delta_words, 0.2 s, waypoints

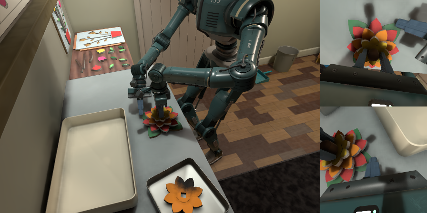R -126 674 692, 2 73 -69, -100 -1 -4, 0. L -29 631 650, 0 100 0, -16 0 99, 38. Base. Camera 702, -3 68 73, 100 5 0

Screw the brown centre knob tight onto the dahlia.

R down 5 away 1 tipaway 1 open 1 L left 1 down 1 near 1 ccw 27 B500500500
